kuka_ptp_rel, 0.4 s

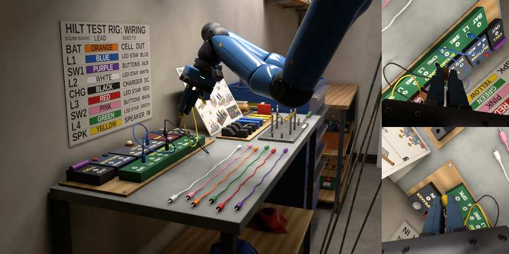R joints 3 26 92 -2 -109 -69, 605 -251 1027, 15 -5 -99, -90 42 -16, 10. L joints -33 22 94 -24 -103 -24, 561 12 1027, 38 24 -90, 66 61 44, 11. Torso joints 776. Base. Camera 43 1092 1236, 41 -89 -22, -91 -42 -1

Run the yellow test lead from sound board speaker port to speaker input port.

R: PTP_REL {A1 3.66, A2 3.78, A3 -9.33, A4 11.96, A5 10.07, A6 5.76}
R: GRIP(0.0)
L: PTP_REL {A1 -4.13, A2 3.00, A3 -6.77, A4 3.04, A5 11.08, A6 18.70}
L: GRIP(0.3)
